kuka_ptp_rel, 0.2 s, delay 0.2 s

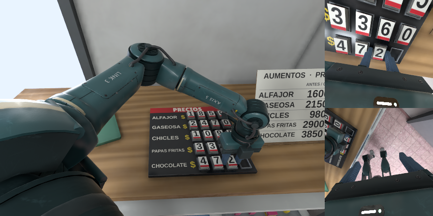R joints 112 38 -91 109 -69 96 -108, 396 -129 273, 0 0 -100, 0 -100 0, 110. L joints 90 22 -109 91 -90 70 112, 466 65 32, 1 -1 -100, 68 -73 1, 36. Torso joints 419. Base. Head 40 40. Camera 94 55 506, 59 49 -64, 64 -77 0

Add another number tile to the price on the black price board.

L: PTP_REL {A1 1.31, A2 0.51, A3 0.77, A4 0.89, A5 1.02, A6 1.23, A7 0.05}
